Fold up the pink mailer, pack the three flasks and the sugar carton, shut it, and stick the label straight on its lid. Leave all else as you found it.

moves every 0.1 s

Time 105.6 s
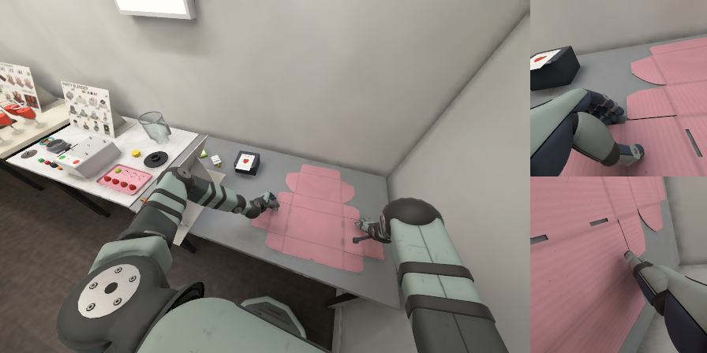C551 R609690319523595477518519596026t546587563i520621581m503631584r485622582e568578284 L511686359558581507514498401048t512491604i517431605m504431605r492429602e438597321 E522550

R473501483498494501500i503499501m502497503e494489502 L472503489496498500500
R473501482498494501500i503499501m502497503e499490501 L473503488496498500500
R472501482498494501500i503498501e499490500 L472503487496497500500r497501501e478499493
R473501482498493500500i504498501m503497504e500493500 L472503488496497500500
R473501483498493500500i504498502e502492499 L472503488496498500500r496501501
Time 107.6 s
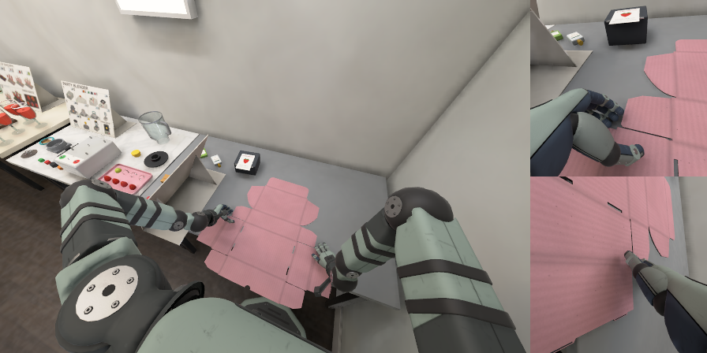C551 R561689290529595487482519596025t546587563i523620582m504629585r485622582e567571285 L462685342560580503530481407048t512491604i517431605m504431605r489432602e400587303 E522550

Rm503496505 Lr496493501
Lr496492501
L497502497t500498500i500502500m500502500r498499501
R500495499m503497504 L500483501499501501500t500494500i500505500m500505500r500504501
R502489499 L502462505500505501500r500505500
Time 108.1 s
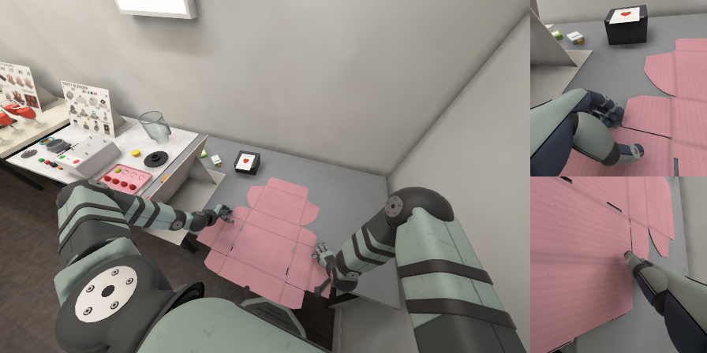C551 R561689290529595487481519596025t546587563i524620582m504628586r485622582e566570284 L462684342559580502530480407046t512490604i517431605m504431605r489431602e398585302 E522550

R503485500i501500500 L499450508504515502500t500499500i500502500m500502500
R503483500i498501499m499501498 L491451506506524504500t501491500i500505500m500502500
R501483501500499500500m498502497 L486454506508529505500t500500501i500501500
R498483502500498500500i498501499m497503497 L484456508508530505500t500494500i500503500
R495486503500498500500 L484460510508530505500t500502500i500499500
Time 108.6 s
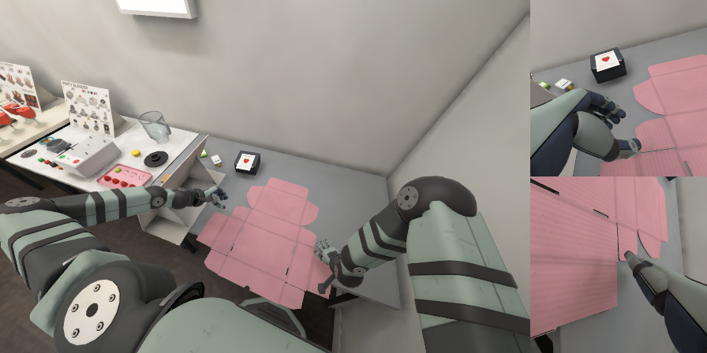C551 R562681291530594486480521596024t546587563i523620582m505626590r485622582e567561283 L458660346553584490495491401034t513483605i517437605m504436605r489436602e386579284 E522550

R491488503500498500500i499500500 L484461511508530505500t500501500
R489490504500498500500m500503496 L483462512508530506500i500499500
R488491503500498500500m500502498e498493499 L483463511508530506500
R487491502500497500500e505495498 L484465510508530505500
R487491503500497500500e501495499 L485467510508530505500
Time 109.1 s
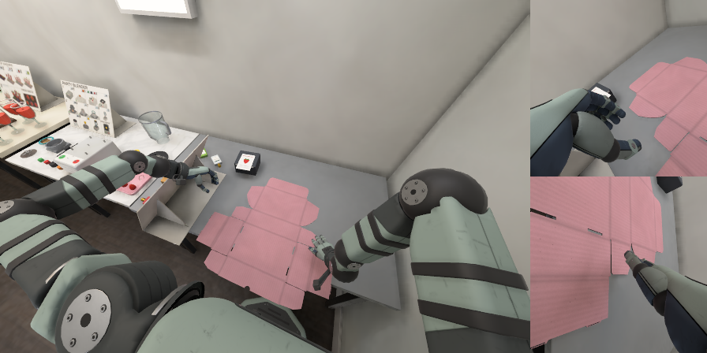C551 R556675293530594487476521595025t546587563i522620581m504629586r485622582e566556282 L447639352533592478440503420035t513484605i517436605m504436605r489436602e386577284 E522550

R487490503500497500500m500501498e494493499 L484468510508530506500
R487490504 L483470510508530506500
R487491503500498500500m500500499 L484473509508530505500
R487491503500497500500m500499501e498495499 L485475508508531505500
R487491503500497500500e505498499 L486478506508531506500
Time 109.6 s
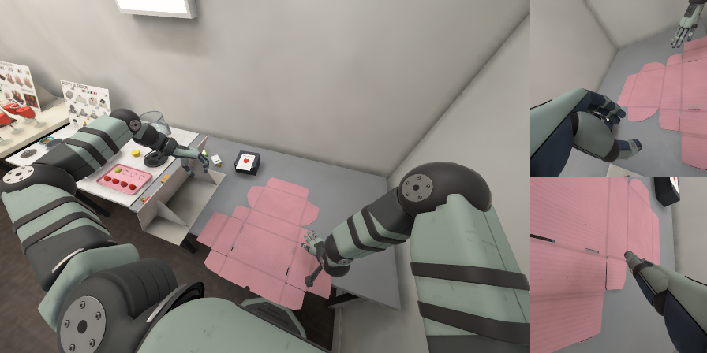C551 R549670295531594488471521593025t546587563i522620581m504629585r485622582e563553281 L438625358513597480407505465035t513484605i517436605m504436605r489436602e396567298 E522550

R488491503500498500500e501497499 L487480505508530506500e539463532
R488491503501498500500 L487483504509530506500e542460526
R487491502501497500500 L485484503510530506500e542461519
R486490502500497500500 L484487501509530506500e537467513
R486490503500498500500e499496499 L485489498508530506500e529473506
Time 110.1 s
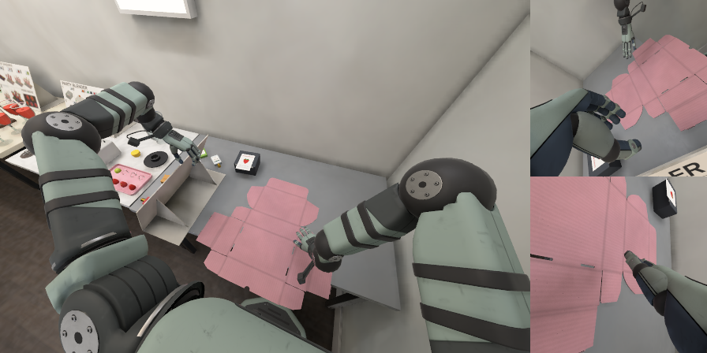C551 R541665297532594490467521592025t546587563i522620581m504629586r485622582e560550280 L429616361495600494402497519035t513484605i517436605m504436605r489436602e415548309 E522550

R486491503500498500500e505500499 L486493496508530506500e521477501
R488491502500498501500 L488496494508528506500e515480498
R493494501 L493498495505517504500e509489499
R498498500500499500500 L497499497502506501500
hold
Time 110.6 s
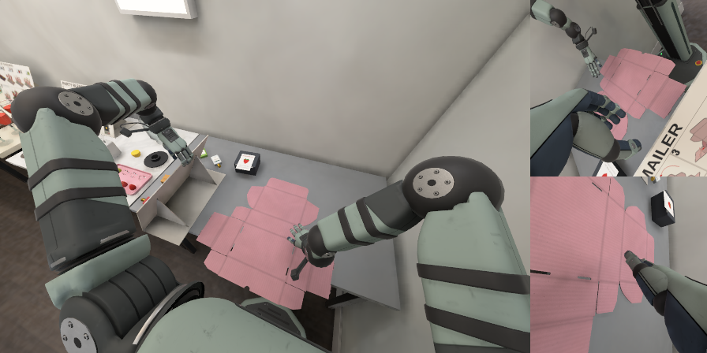C551 R536662299532594491464521591025t546587563i522620581m504629586r485622582e560549280 L424613361489599508416486553035t513484605i517436605m504436605r489436602e421539308 E522550

hold
hold
hold
R501499497 L502499497
L502499496
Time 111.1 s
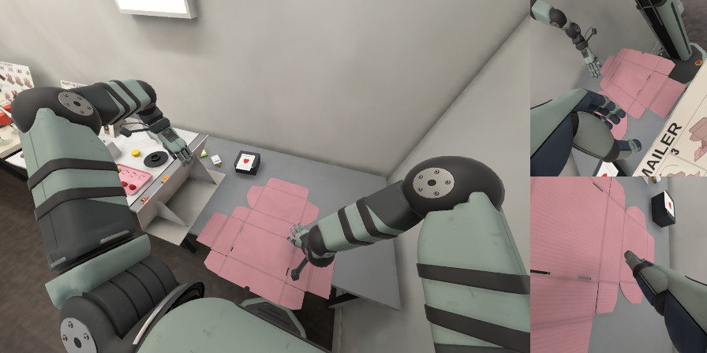C551 R536662298532594491464521591025t546587563i522620581m504629586r485622582e560548280 L424614361489599507416486553035t513484605i517436605m504436605r489436602e421539308 E522550

hold
hold
hold
L495511500503500505500t500496500i500503500m499503500r500503500
L490522501506500510500i500505500m499505500r500505500e497501499
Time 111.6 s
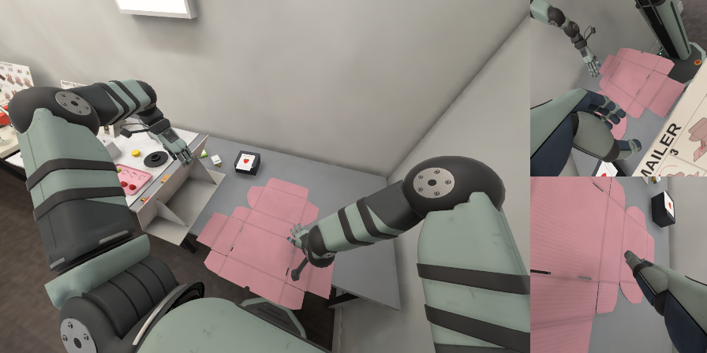C551 R536662298532594491464521591025t546587563i522620581m504629586r485622582e560548280 L423615361486599509417483553034t513484605i517437605m504437605r489437602e421539308 E522550

L489525501506500510500t500499500i501500500m499500500r500504500e498500499
L491522501506500509500t500492498i500504499m500502499e500501501
L491521501506500509500t500499500i500501500m500501500e502503503
L492520501505500508500t500494499i500504500e503503503
L495512500503500505500t501488497i500507499m501504500
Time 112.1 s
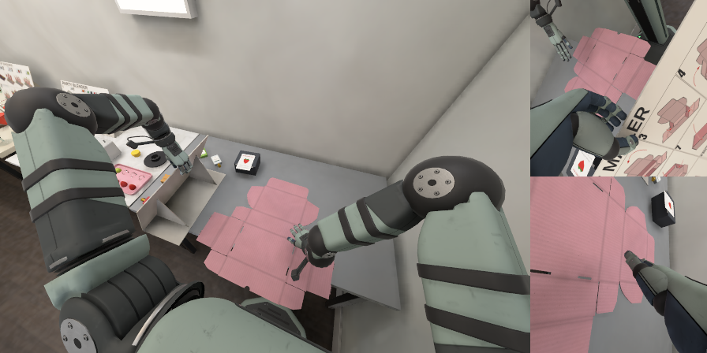C551 R536662298532594491464521591025t546587563i522620581m504629586r485622582e560548280 L417628363470593519421465550025t513478604i518441605m503440605r489441602e420539308 E522550

Lt500502500i500500501m500501500
L501499499501500500500i500498500
Lt499507502i500499501m500501501r500502500
Li500505500m500504500r500505500
Lt500502500i500505500
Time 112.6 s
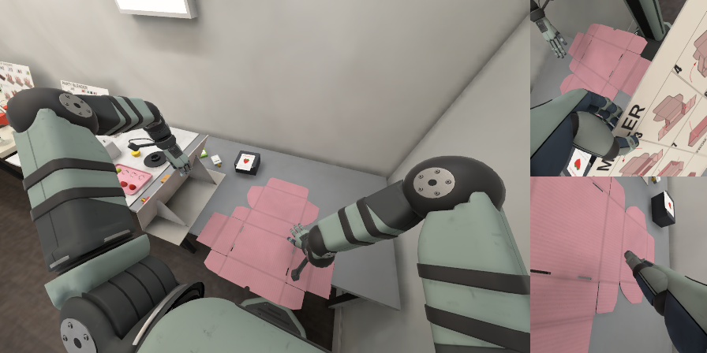C551 R536662298532594491464521591025t546587563i522620581m504629586r485622582e560548280 L416629363469593520422463550023t513479604i518444606m503443605r489442602e420539308 E522550

Lt500501500i500506500m500505500r500505500
Li500505500m500505500r500505500
Li500505500m500505500r500505500
Li500506500m500505500r500505500
Li500506500m500505500r500505500
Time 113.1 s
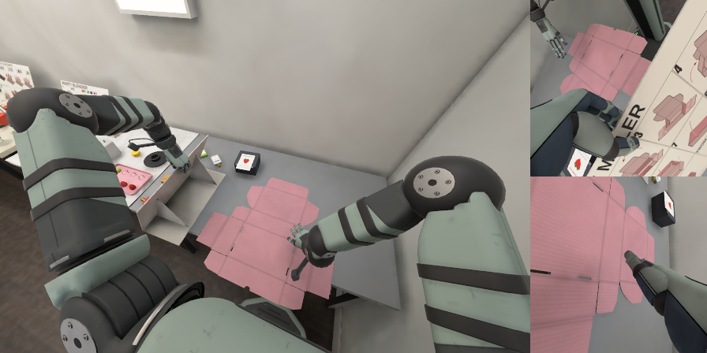C551 R536662298532594491464521591025t546587563i522620581m504629586r485622582e560548280 L417629363469593520422463550017t512480604i518451606m503450605r489449602e420539308 E522550

Li500506500m500505500r500505500
Lm500505500r500505500
Lt500498500m500503500r500505500
Lt501490498i500506498m500502499
Lt500497500i500501500m500502500r500501500
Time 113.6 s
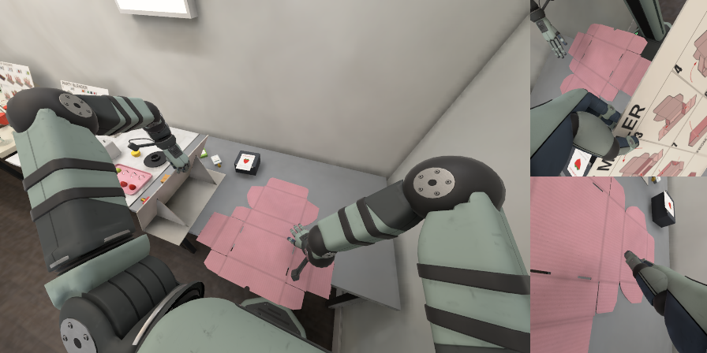C551 R536662298532594491464521591025t546587563i522620581m504629586r485622582e560548280 L417629363469593520422463550008t513478604i518458605m503456605r489457602e420539308 E522550

Lt500495500m500502500r500501500
Lt500497501
Lt500495500
Lt500494500
Lt500493498i500506498m500502499r500502500
Lt501484494i499512495m501505498r500504500
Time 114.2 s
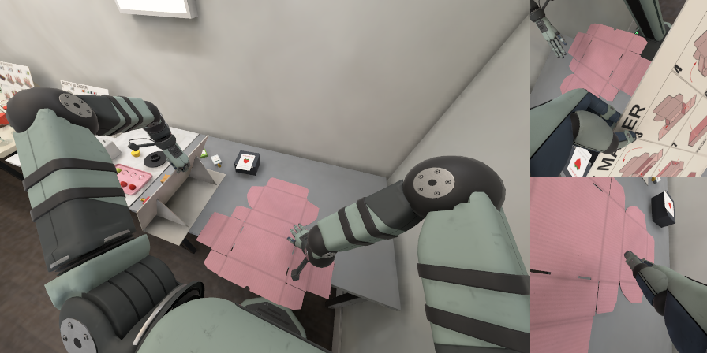C551 R536662298532594491464521591025t546587563i522620581m504629586r485622582e560548280 L416629363469593520422463550001t513472605i518458605m503459605r489458602e420539308 E522550

Lt503475488i498517491m501507496
Lt503474487i496518491m501506496
Lt502473488m500506497
Li496519490m500507497
hold
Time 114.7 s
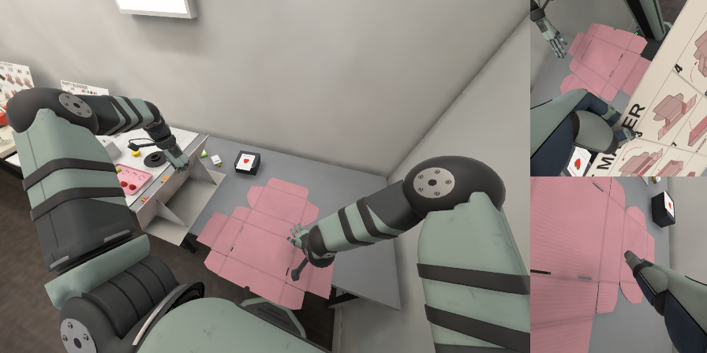C551 R536662298532594491464521591025t546587563i522620581m504629586r485622582e560548280 L417629363469593520421463549000t513470604i518459605m504461604r489462603e420539308 E522550

Lm500507496
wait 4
L500498499
hold
hold
hold
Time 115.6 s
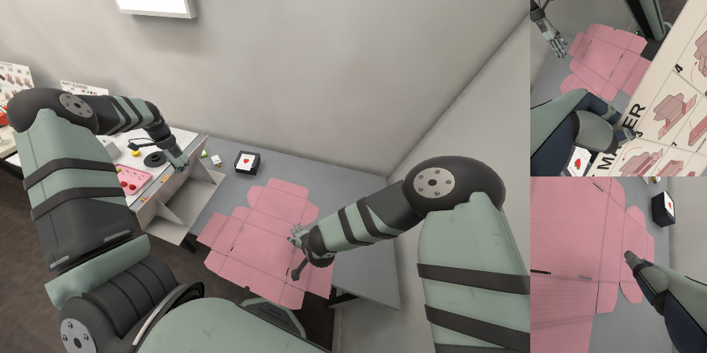C551 R536662298532594491464521591025t546587563i522620581m504629586r485622582e560548280 L416629363469593520421463550000t514470604i518459605m506461605r489462602e420539308 E522550

L502484497
L504469497t503474487m498508495
L507461496
L510460496500498500500
L514465500500493499500i497517491m500507496r501504498
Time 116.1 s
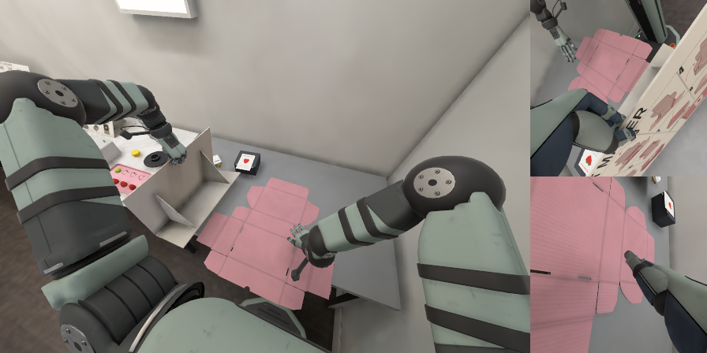C551 R536662298532594491464521591025t546587563i522620581m504629586r485622582e560548280 L419615362469593520421463549000t513471604i518460605m504461604r489462602e423532303 E522550

L518471505500489499500
L519481507500486499500
L520488508500485498500t504473487m501505497
L521492507500485498500
L521494507501485498500
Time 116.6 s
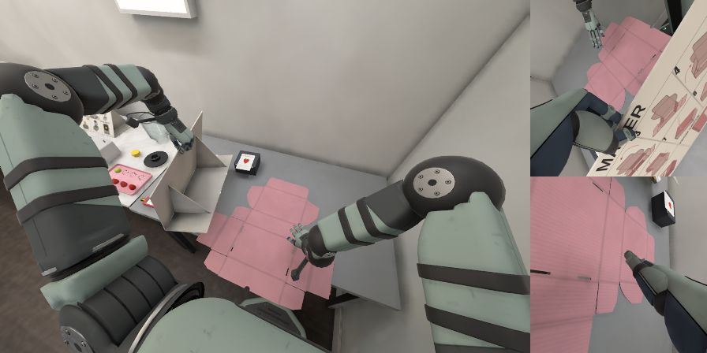C551 R536662298532594491464521591025t546587563i522620581m504629586r485622582e560548279 L429606366468594512410466528000t514470604i518459605m502462604r489464602e424530303 E522550

L520495507501485498500
L519495507501486498500
L519495508501486498500
L520495508501485498500
L520495508500485498500
